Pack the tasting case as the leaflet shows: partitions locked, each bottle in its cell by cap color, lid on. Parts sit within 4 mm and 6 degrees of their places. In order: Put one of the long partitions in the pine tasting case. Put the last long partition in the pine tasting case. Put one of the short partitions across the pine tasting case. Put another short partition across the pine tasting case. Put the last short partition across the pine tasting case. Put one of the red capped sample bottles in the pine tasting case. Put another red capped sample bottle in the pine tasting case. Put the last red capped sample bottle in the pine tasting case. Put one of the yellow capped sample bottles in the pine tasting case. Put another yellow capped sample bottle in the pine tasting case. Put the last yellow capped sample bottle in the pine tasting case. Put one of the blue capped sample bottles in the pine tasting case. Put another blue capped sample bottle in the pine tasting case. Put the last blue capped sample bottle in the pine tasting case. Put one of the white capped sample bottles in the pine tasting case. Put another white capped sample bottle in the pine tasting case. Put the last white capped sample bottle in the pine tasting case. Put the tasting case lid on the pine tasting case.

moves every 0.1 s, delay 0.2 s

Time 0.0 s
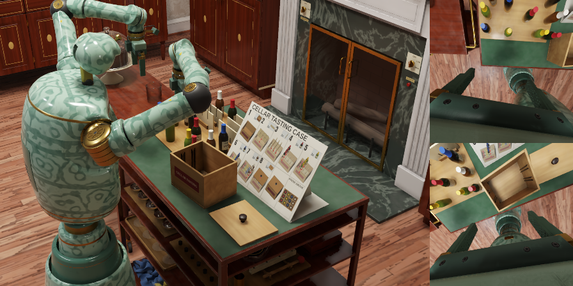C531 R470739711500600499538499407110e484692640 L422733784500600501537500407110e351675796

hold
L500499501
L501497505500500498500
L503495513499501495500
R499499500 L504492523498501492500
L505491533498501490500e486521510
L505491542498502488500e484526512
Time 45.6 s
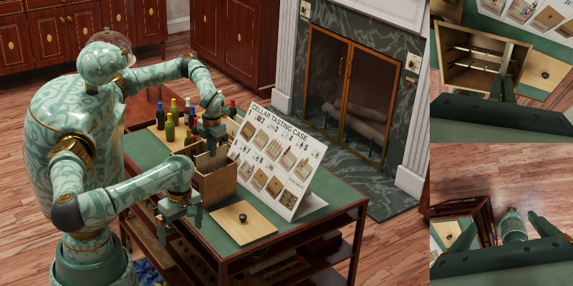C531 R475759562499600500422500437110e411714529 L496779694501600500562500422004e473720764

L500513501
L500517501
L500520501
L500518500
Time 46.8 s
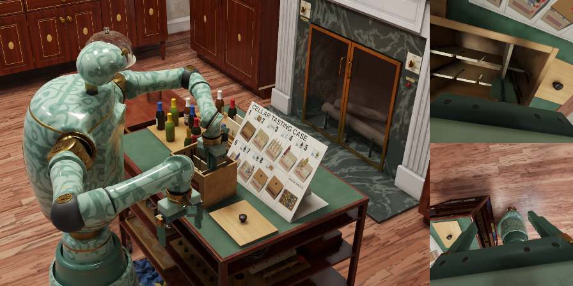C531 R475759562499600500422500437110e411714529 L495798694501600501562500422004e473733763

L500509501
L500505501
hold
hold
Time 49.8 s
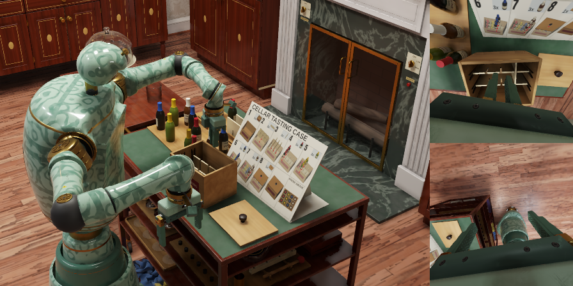C531 R475759562499600501422500437110e411714529 L498776715500600500533500405016e461722779

L505500533500519500500
L506500535500519500500
L508500537500519500500
L510499542500519500500
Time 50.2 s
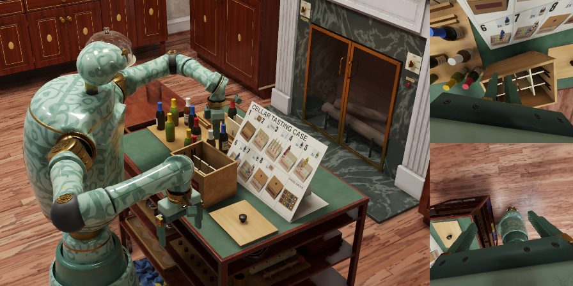C531 R475759562499600501422500437110e411714529 L501776729500600500505500400016e454725786

L512499547501518500500
L513500547501518499500
L513500543500519499500
L512500537500519500500
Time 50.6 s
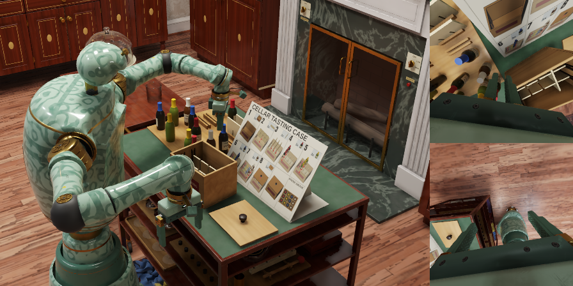C531 R475759562499600501422500437110e411714529 L505776747499600500478500402016e447726791

L512499533501519500500
L512499530501519499500
L512499529500520499500
L512500529500520499500
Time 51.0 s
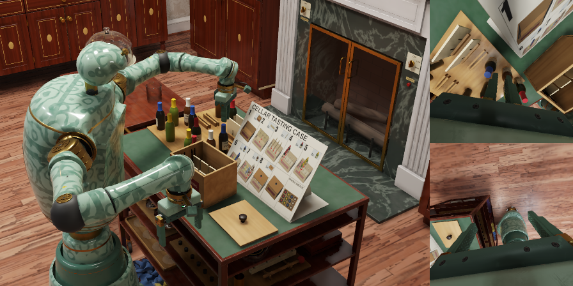C531 R475759562499600500422500437110e411714529 L510776762499600501452500412016e444727793

L512500530501519500500
L513499531501519500500
L514500532501519499500
L514502533501517499500
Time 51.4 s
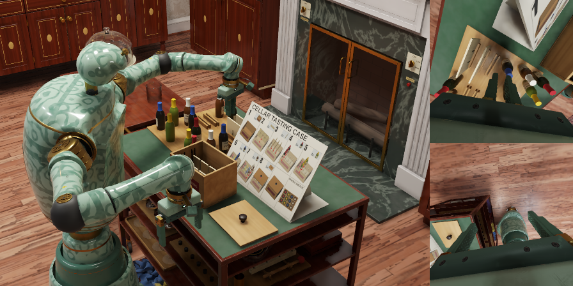C531 R475759562499600500422500437110e411714529 L515776775499600501429500429016e446728792

L512505530500514499500
L509510521500508499500
L505514510501503499500
L502513504
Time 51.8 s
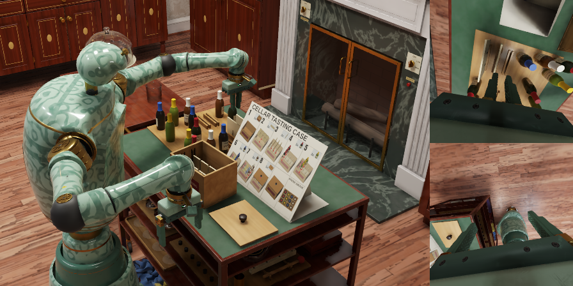C531 R475759562499600500422500437110e411714529 L521778788499600501415499447016e449730789

L500508501
L500504500
hold
L500500500
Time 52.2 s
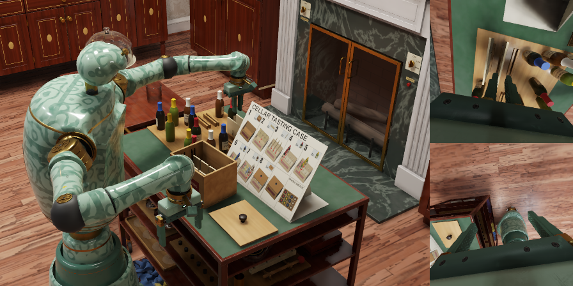C531 R475759562499600500422500437110e411714529 L522783790500600502414500449016e449732789

hold
L499500500
hold
L499502500
L499511499
L499522499
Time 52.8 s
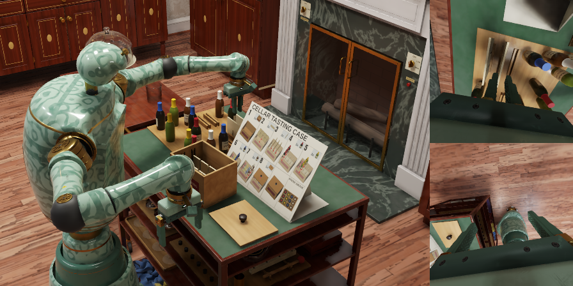C531 R475759562499600500422500437110e411714529 L522784790500600502414501448016e449732789

L499532499
L500535500
L500531500499501500500
L499523500
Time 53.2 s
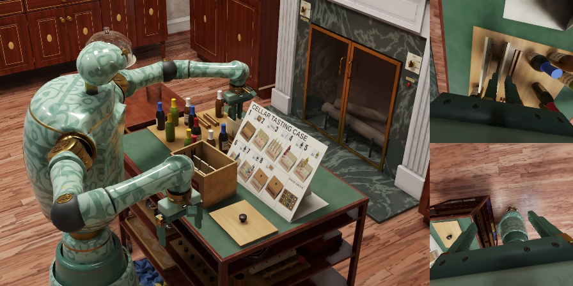C531 R475759562499600500422500437110e411714529 L521796790499600502414500449016e449736789

L499512500500500500500
hold
hold
L500499500500500500484
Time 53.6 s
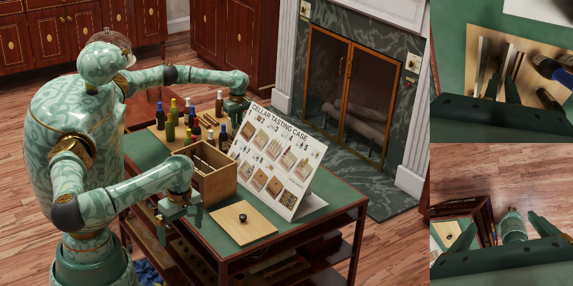C531 R475759562499600500422500437110e411714529 L521802790499600501414500449016e449739788

hold
hold
hold
hold
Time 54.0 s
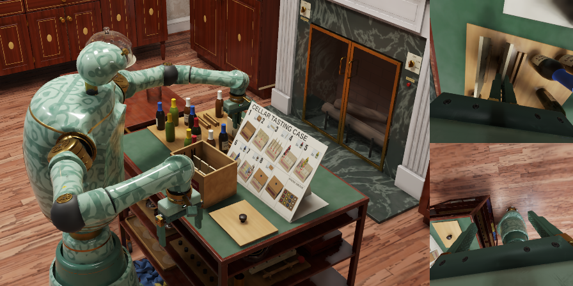C531 R475759562499600500422500437110e411714529 L521802790499600501414500449004e450739788

hold
L499490500
L499479500
L499466500
L499458500
L499450499
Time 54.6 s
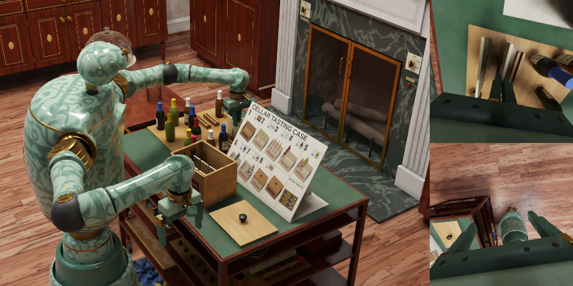C531 R475759562499600500422500437110e411714529 L521797790499600501414500449004e449736789

L498447499
L493448493500499500500
L486453486500496500500
L479467480500489501500
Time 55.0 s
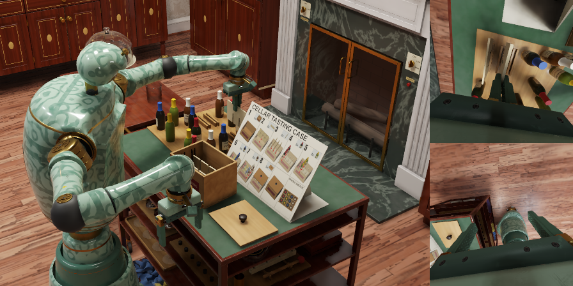C531 R475759562499600500422500437110e411714529 L521776789500600501414500449004e448729790

L476482476500484501500
L475492475499481501500
L475495475499480501500
L476497476499480501500
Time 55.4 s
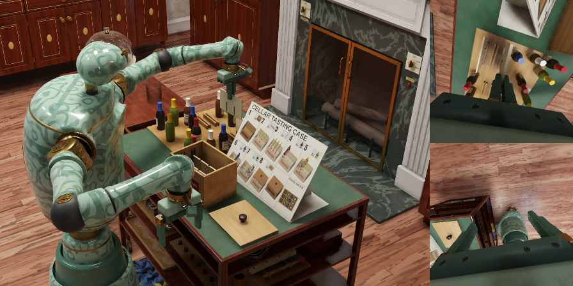C531 R475759562499600500422500437110e411714529 L513763780500600502424502435004e442724794

L477497476499481501500
L478497476499481501500
L479497475500480501500
L479497473500480501500
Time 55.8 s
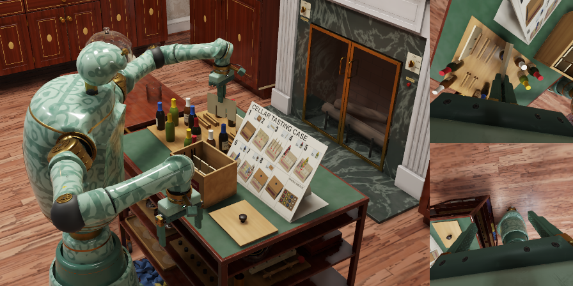C531 R475759562499600500422500437110e411714529 L503762770500600501446501416004e436723797

L480497470499480500500
L480497463499481500500
L480497458499481501500
L483498457500481501500
